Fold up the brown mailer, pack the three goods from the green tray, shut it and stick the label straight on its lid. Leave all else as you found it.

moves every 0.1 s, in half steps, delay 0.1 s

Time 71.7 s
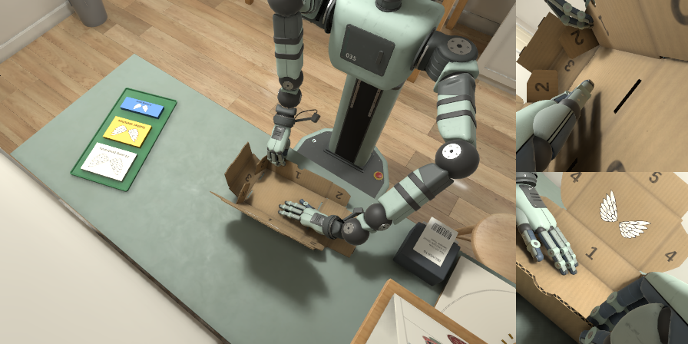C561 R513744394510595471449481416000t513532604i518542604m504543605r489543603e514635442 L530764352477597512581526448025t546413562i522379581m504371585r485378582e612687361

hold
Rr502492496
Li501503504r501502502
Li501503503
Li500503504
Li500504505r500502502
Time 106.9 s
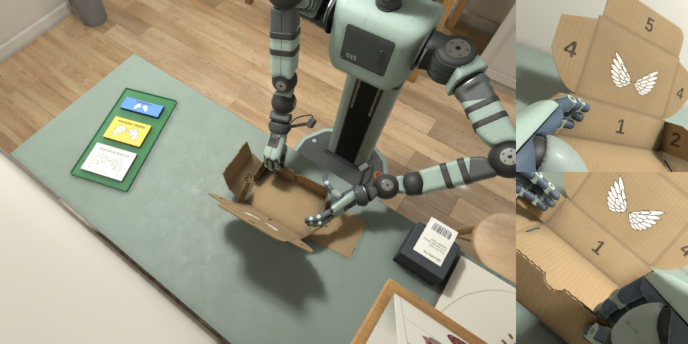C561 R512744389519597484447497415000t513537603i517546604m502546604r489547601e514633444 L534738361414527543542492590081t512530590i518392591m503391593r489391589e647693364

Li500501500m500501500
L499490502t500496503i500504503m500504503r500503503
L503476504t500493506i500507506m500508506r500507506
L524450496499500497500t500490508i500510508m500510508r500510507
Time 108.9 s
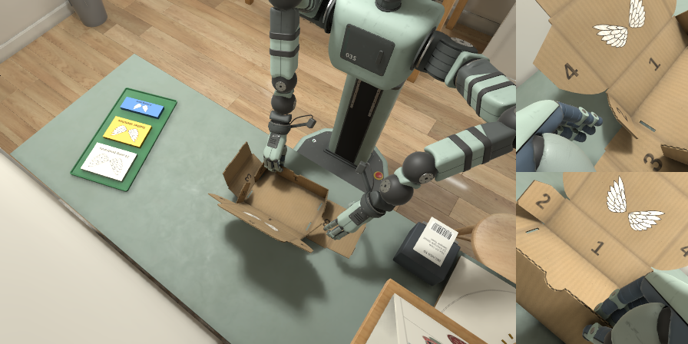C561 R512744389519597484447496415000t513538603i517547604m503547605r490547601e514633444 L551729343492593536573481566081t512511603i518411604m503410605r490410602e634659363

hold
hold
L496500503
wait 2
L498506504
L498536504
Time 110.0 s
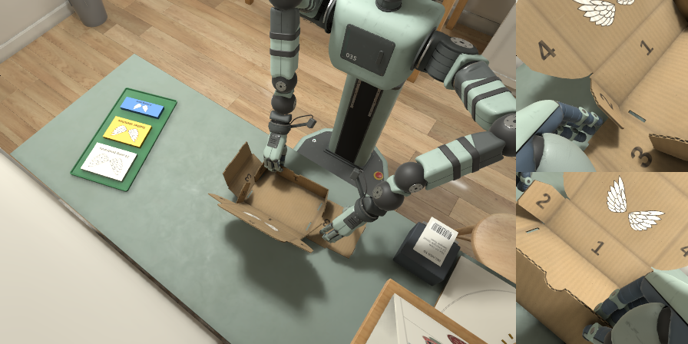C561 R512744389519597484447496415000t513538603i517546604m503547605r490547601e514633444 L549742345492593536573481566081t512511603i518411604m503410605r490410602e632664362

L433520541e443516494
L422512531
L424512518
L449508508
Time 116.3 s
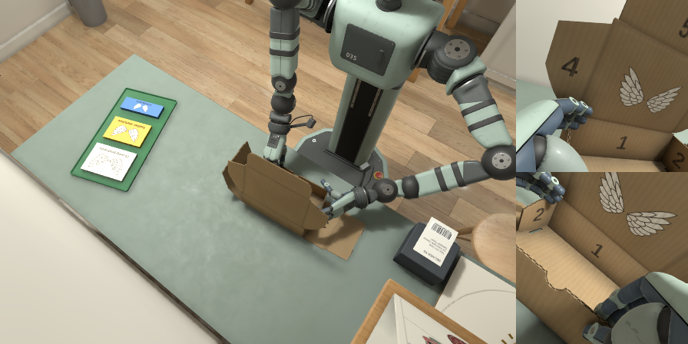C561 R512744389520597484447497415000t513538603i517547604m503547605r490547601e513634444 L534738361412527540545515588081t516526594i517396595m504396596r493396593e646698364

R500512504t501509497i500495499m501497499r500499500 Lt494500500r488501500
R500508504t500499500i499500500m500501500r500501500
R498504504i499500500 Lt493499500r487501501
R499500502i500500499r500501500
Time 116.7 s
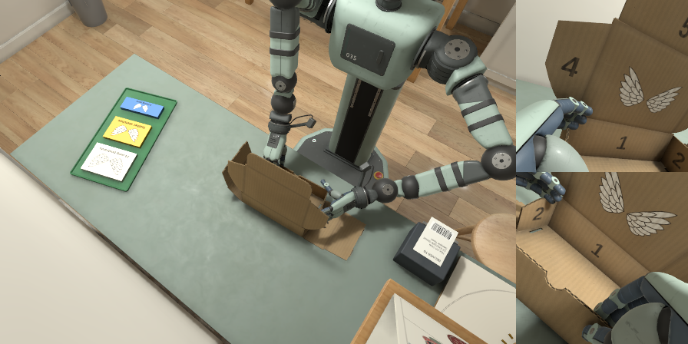C561 R512744389520597485447497415000t513537603i517548605m503548605r490548601e514634444 L534738361412527540545515588081t515527594i517396595m504396596r492395592e646698364

Rt500499499i501500499m500500499r500501500 Lt492499500r486501501
R499498502t500497500i500502500m500502500r500503500
R499486502t500490500i500507500m500506499r500506500 Lt492499500r485501500
R497470501t500487501i501512500m500510499r500510500
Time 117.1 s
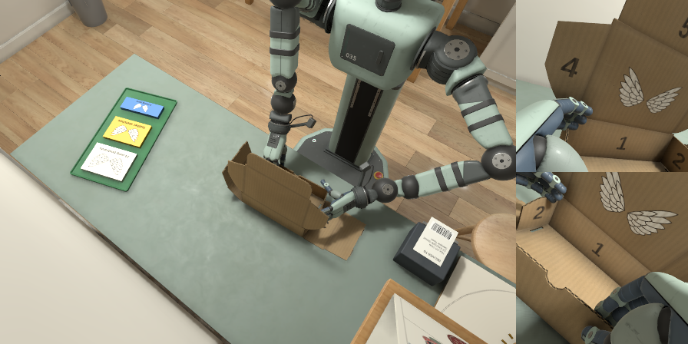C561 R512744390520597486447498415003t513535603i517550605m502550605r490550602e514633444 L534738361412527540545515588081t514526594i517396595m503396596r492395593e646698364

R495452502t499485501i501514500m501512499r500512501 Lt492498500
R492442503t499486501i501512500m501511500r500511501 Lr486501500
R495460502t500487501i500511501m501510501r500512500
R497486501t500487501i500510501m500510501r500512500 Lt495499500r486502501
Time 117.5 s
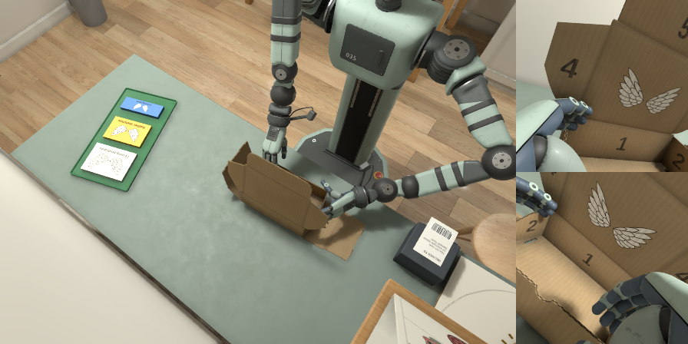C561 R511734390520597485447498415032t513519604i517565605m503563604r490563602e515626451 L534738361412527540545515588081t511526594i517396595m503396596r490395592e646698364

Rt500489500i500509500m500509500r500511500
Ri500505500m500506500r500506500 Lt497499500
Rt500496500i500501500r500501500 Lt498499500r486504501
Ri500499500
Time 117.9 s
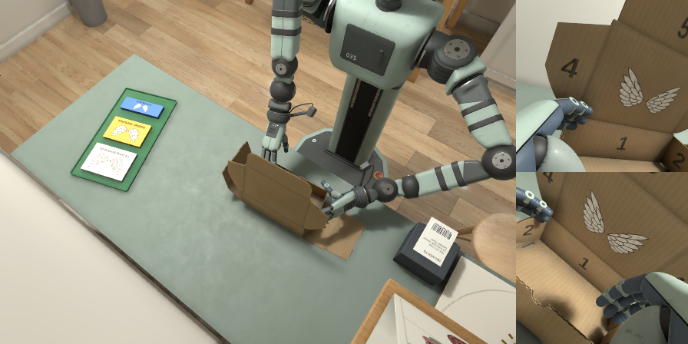C561 R511732390520597485447498415056t512506604i517576606m503573605r490576602e516625452 L534738361412527539545516588081t510526594i517396595m503396596r490394592e646698364

R496502498 Lt499498501
R495502497 Lr486504502
Lt499497502
hold
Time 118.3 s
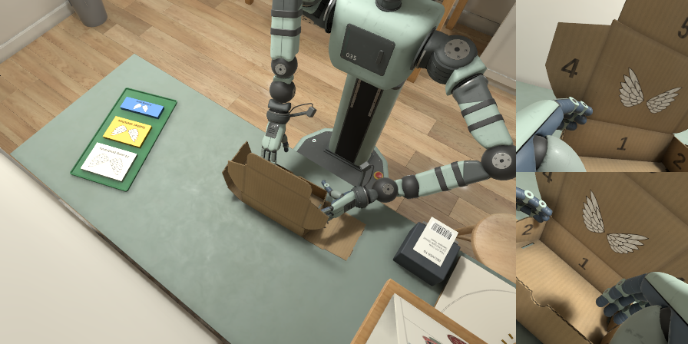C561 R511732390520597485447498415058t512504605i517575606m503574605r490575602e516625452 L534738361412527539544516588081t511527593i517396595m503396596r490394592e646698364

Lt498496502r485504502
hold
R487492500499488506500
R466474501494466517500 Lr485505502
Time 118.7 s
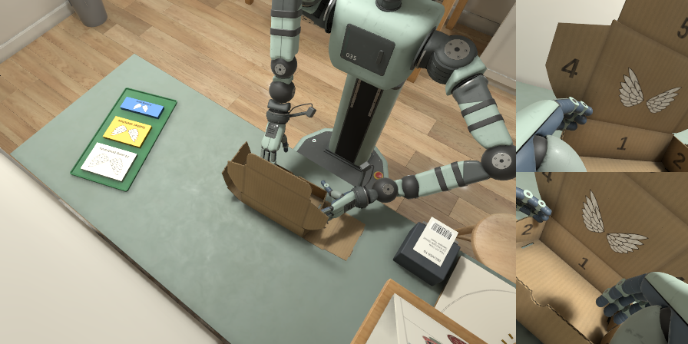C561 R511732390520597485447498415058t512504605i517575606m503574605r490575602e515625452 L534738360412527539544516588081t512526594i517396595m503396596r490394592e646698364

R449458504489452526500 Lt498497502
R444454506488446528500 Lr485506502
R446456505490444529500 Lt498497501
R447456503490444529500
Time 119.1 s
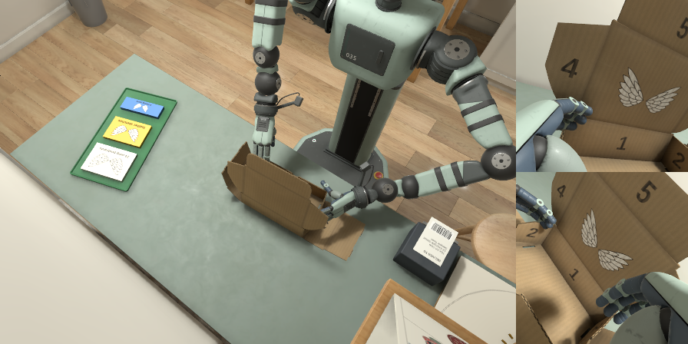C561 R502725391508598484477486404058t512504605i517575606m503574605r490575602e507623461 L534738360412527539544517588081t512525594i517396595m503396596r490394592e646698364

R458462495488464523500
R473468478484498510500 Lt498497502
R492480467483530498500 Lt500499501i500502501m500502500r496505503
R506490461483548489500 Lt500497502i500504502m500502501r499507505
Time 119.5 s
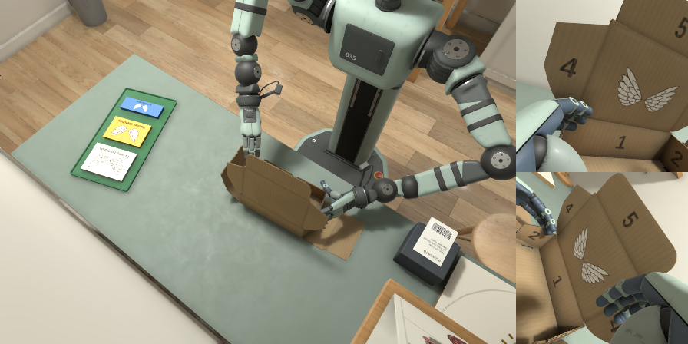C561 R492716390497597476502476403058t512504605i517575606m503574605r490575602e501623468 L534738360412528539545517588081t512525594i517396595m503396596r489394592e646698364

R508494453485552486500 Lm500502501r499507505
R498494441488544488500 Lt499497502
R485494432491530491500 Lr495506504
R473494429496514496500
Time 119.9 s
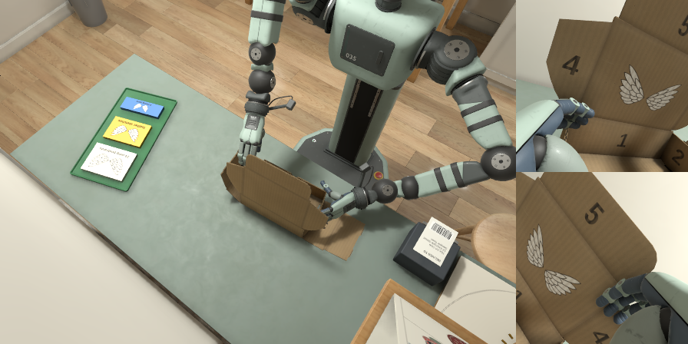C561 R492714379495594467468467411058t512504605i517575606m503574605r490575602e510622460 L534739360412527540545515588081t515525595i517400597m505398597r495396594e646698364

R473496446498504499500 Lt498496502i500502501m498502501r494507505
R483498476m500501500 Lt499498501i500501501r494507505
R496498498 Lt499500500m498501501
Lt500501500r493507504
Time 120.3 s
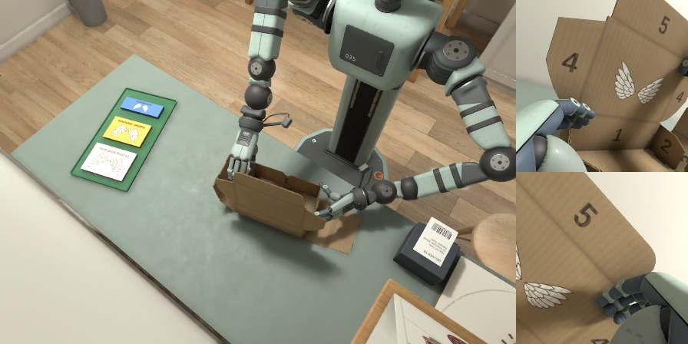C561 R487714368495594465461466414058t512504605i517575606m503574605r490575602e510626454 L533739360412527540545516588081t513522596i517401597m505400598r496397595e646698364

Lr493508504
Rm500501500 Lr493502501
Li500500501m498501501r493508504
R501500503
Lr493508505
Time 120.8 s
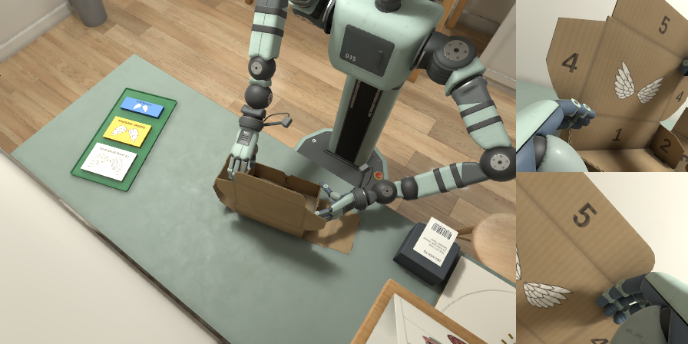C561 R488713368494594465462466414058t512504605i517575606m503574605r490575602e510626454 L534739360412527540545516588081t513523596i517400598m505400599r496398595e646699364

Rm500501500 Lt500499500i500502501m498502501r493508505
Lr493508505
hold
R500498509m500501500
R506496541
R508494573499496502500
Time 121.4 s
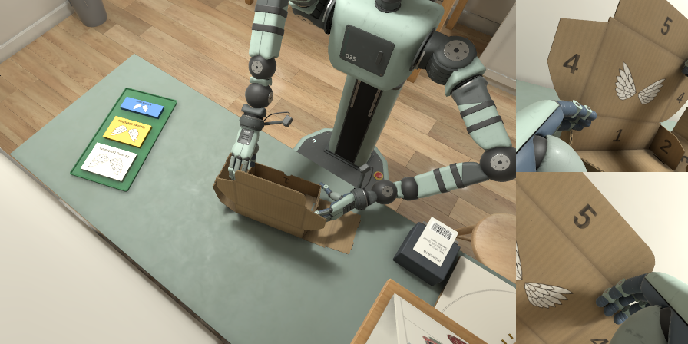C561 R488713370494594465462466414058t512504605i517575606m503575605r490575602e511626454 L534739360412527540545516588081t513522596i517402599m505401600r496399596e646699365

R494500580496480509500
R475510568492464516500m500499500
R460518549490454520500 Lt500503498i501494496m498494496r493496496
R454522535489450522500 Lt501500500i501500500m498500500r493507504
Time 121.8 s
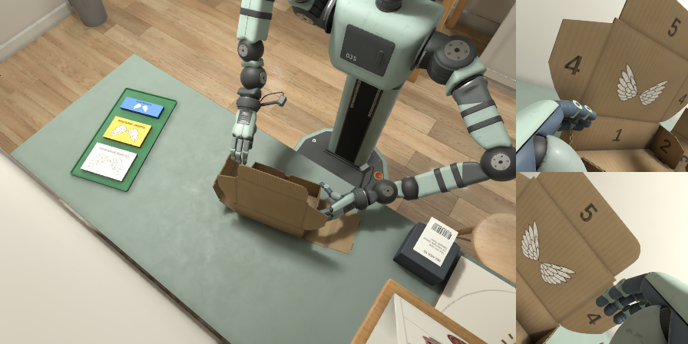C561 R486714385493592461480460410058t512504605i517575606m503575605r490575602e503623465 L534739360412527540545516588081t512522596i517402599m505402600r496399596e646699364

R453524528488446523500 Lm498501501
R453524528488446525500 Lt500498502i500503502
R453522528488446525500
R453522528487446522500
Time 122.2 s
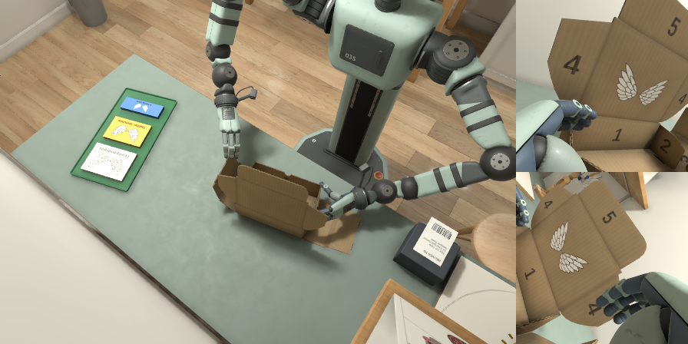C561 R476719391495587451522453414058t512504605i517575606m503575605r490575602e485634473 L534739360412527540545516588081t513523596i518402599m505401600r496399597e646699365

R453522528487448522500 Lt500499500
R453522528488448523500
R455522527488448523500
R458522526489452522500
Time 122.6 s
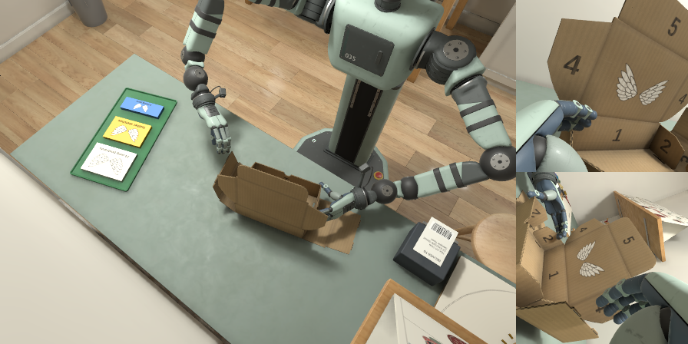C561 R466724397501582443561454435058t512504605i517575606m503575605r490575602e475647476 L534739360412527539545516588081t512522596i518402599m505402600r496399597e646699365

R474516516494470513500
R490506506
hold
hold
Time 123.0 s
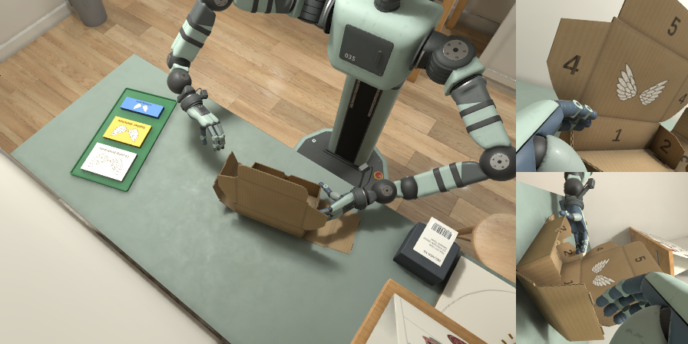C561 R461726400505580440575457449058t512504605i517575606m503574605r490575602e470658476 L534739360412527539545516588081t512522596i518402599m505402600r496400597e646698365

hold
hold
R503498499
R505498498
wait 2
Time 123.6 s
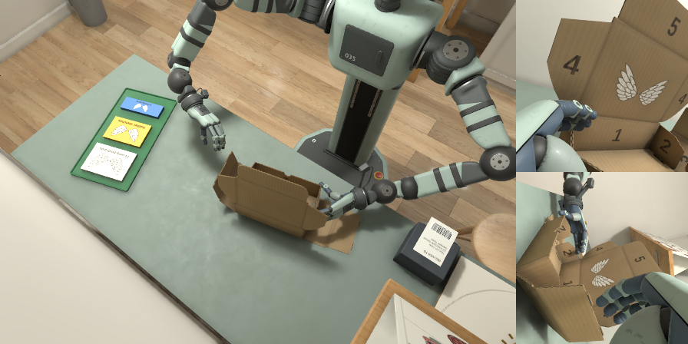C561 R462726400505580440575457449058t512504605i517575606m503574605r490575602e471657476 L534739360412527540545516588081t512522596i518402599m505402600r496400597e646699365

hold
R488498483499492502500 L503514504t500492504i500504502m498503501
R477498466499486502500 L502514501t501480507i499511504m498507502
R469502458500484500500 L500514500t501478507i499512504m498507502
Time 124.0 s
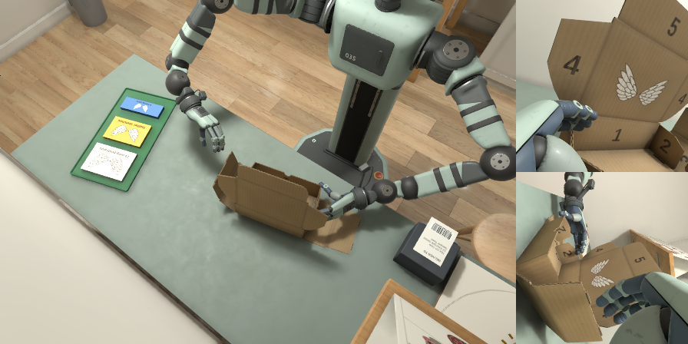C561 R460726397507580440577457452058t512504605i517575606m503574605r490575602e470659475 L534739360412527540545516588081t512520598i518404600m505403600r496400597e646699364

R472502457500484500500 L500514500t501479506i500511503m498507502r493508504
R473500464500488500500 Lt501484504i500507502m498506502
R474498467499490502500e507594477 Lt500481503i500509503m498509504r493511505
R477500475500492500500e512570477 Lt500489502i500503502m498506503r493514505
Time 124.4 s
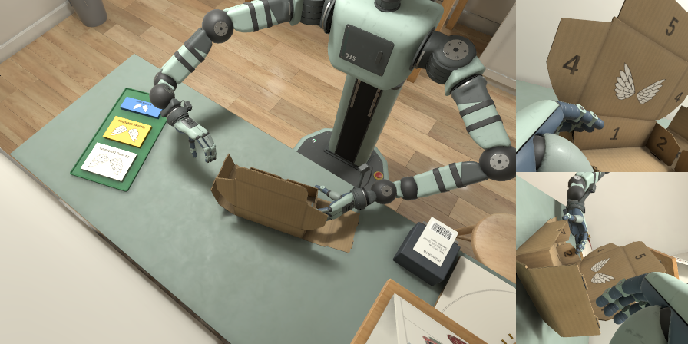C561 R454726389513580442582458461058t512504605i517575606m503574605r490575602e468680470 L533739360412527540545516588079t513506604i517417604m505410603r496401598e646698364

R490498488e510536485 Lt500495502i500500502r493515504
R499498497498500499500 Lt500498502m498502501r493516504
R503496499 Lt500499501i500498500
Lt500499500i500498499m498499500
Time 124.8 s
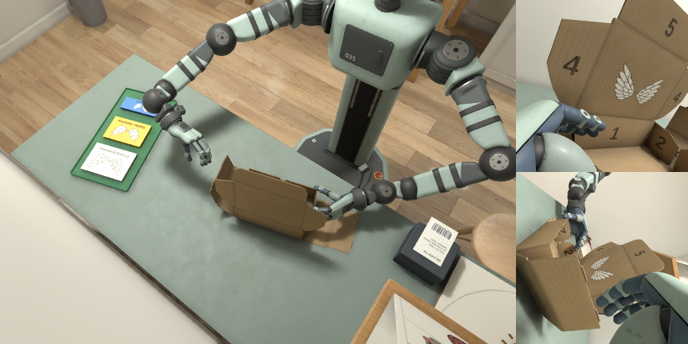C561 R452727387515580442582457463058t512504605i517575606m503574605r490575602e470689467 L533739360412527540545516588077t513507604i517418606m505416606r496407599e645698364

Lt500499500
Lt500499500i500497499
Lt500501500m498498500
R504496502 Li500495499
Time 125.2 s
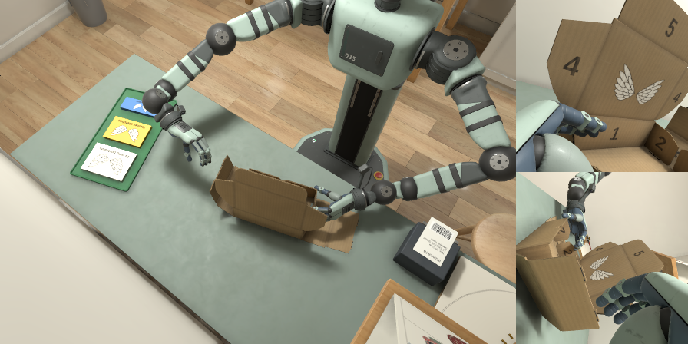C561 R452726387515580442582457463058t512504605i517575606m503574605r490575602e470689467 L533738359412527540545516588078t513508604i517419607m505416606r496409599e646698364

Lt500498501i500497499m498501500r494511503
Li500499499r494513503
hold
R503500499
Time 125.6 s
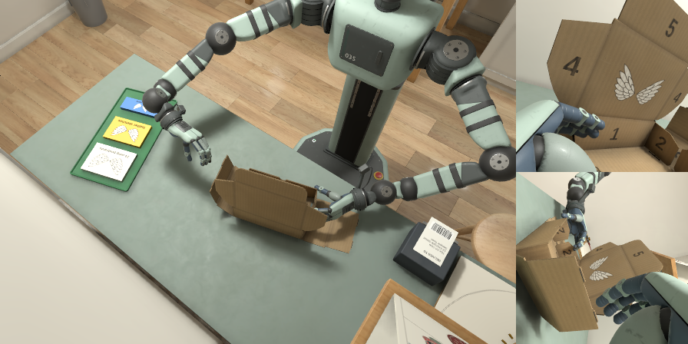C561 R452726387515580442583457463058t512504605i517575606m503574605r490575602e470689467 L533738359412527540545516588080t513509604i517417606m505418606r496410599e646698364

R511478474503500499500
R522448437504500496500 Lt500498501
R527448437504506496500e522486455
R528474465504514496500e511482478
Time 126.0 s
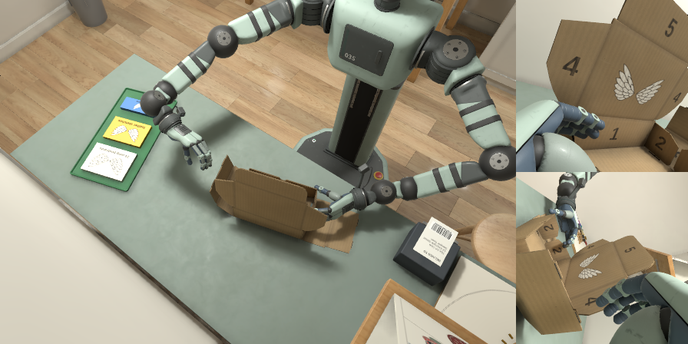C561 R454719379517580443581456462058t512504605i517575606m503574605r490575602e471687462 L533738359412527540545516588079t512509604i517417605m505418606r495411599e646698364

R525492490505518494500e500474496
R530496497506518492500e500450496
R530496499506518492500e504426497
R527494500506518492500e508414502
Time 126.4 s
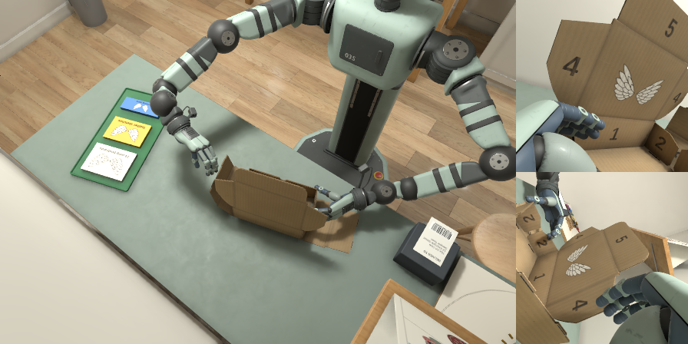C561 R459717375513582445574454450058t512504605i517575606m503574605r490575602e473680460 L533738359412527540545516588079t512510603i517417605m505418606r495412600e646698364

R528496498507524490500e518406504
R535496497511532487500
R539498497511536487500
R548496493513540487500
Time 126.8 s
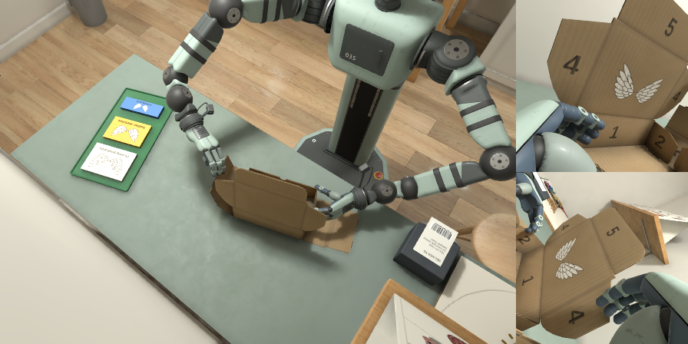C561 R466716375510584447558452434058t512504605i517575606m503574605r490575602e477659460 L533739360412527540545515588079t513509604i517417605m505418606r495420601e646698364

R559494489516548481500
R565494490520554478500
R567496491520554478500
R568494489520556478500
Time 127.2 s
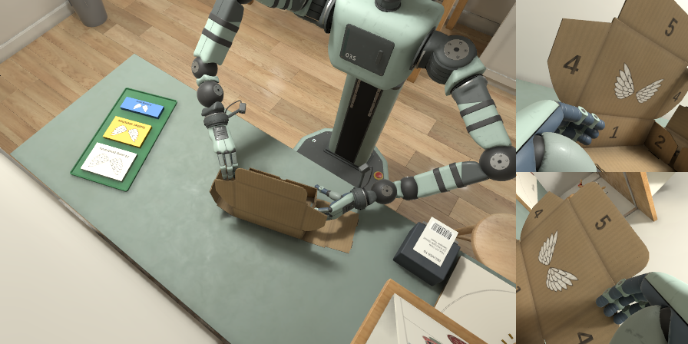C561 R478715372504589455523455413058t512504605i517575606m503574605r490575602e488640459 L533739360412527540545515588079t513509604i517417605m505417606r495420601e646698364

R567494486517556479500
R556494468512544484500
R542496438510528489500
R521496426505514494500
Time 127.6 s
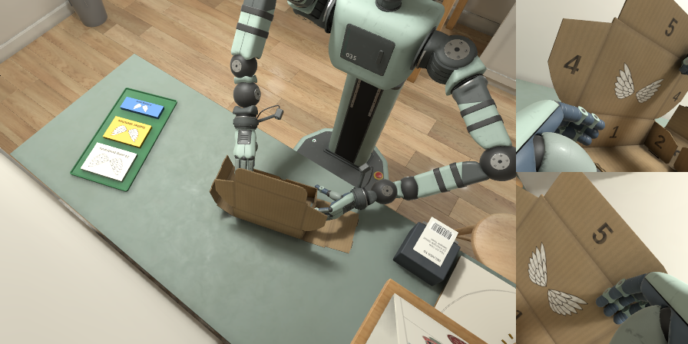C561 R491713367502593464485464408058t512504605i517575606m503574605r490575602e505629455 L534739360412527540545515588079t513508604i517417605m504417606r495421601e645698364

R508498435
R496498449m500501500 Lt500502499i500495498m499493498r495492499
R490498462 Li500494499m500494499r498488500
R492498476 Lt500506498i500492498m500491499r497484498
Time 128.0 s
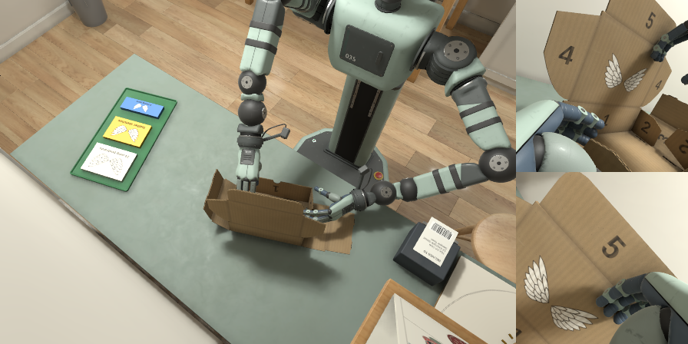C561 R492713353502594465481466408058t512504605i517575606m503574605r490575602e509633447 L533740359413527540545514588081t513509604i517414605m504414605r493417601e645699364

R495498491 Lt500508496i500492496m500491497r496484496
Lt500508496i500493496r495487495
Li500496497m500496497r495489494
L499498502500500500500i501496497r494494496
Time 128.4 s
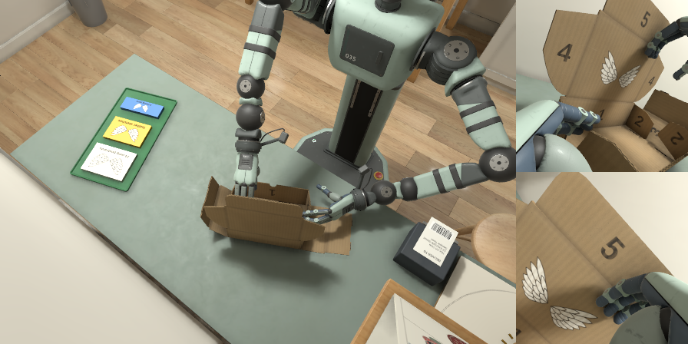C561 R491713351502594465481466408058t512504605i517575606m503574605r490575602e509635445 L534740360413527540545513588081t513517600i517407602m504404602r491400598e645699364

Li501497497r495497497
hold
Li500497498r497501500
Li500497497r498503501
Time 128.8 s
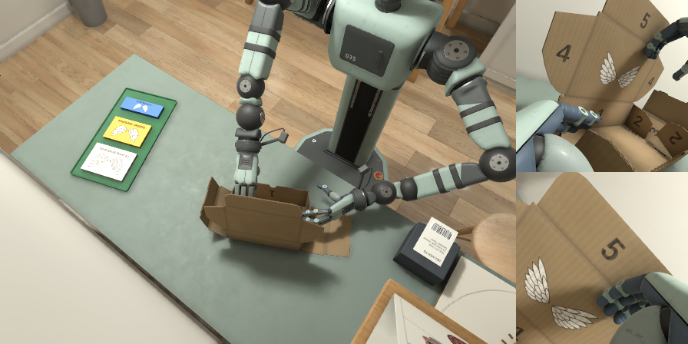C561 R491713351502594465481466408058t512504605i517575606m503575605r490575602e509635445 L533740360413527540545514588081t513518599i518407602m504403601r488396595e645699364

Li500497497r498504502
Li500497497r498504502
R499500515 Li500497497r498504502
R498498544 Li500497497r499504502
R490496573 Li500497497r499504502
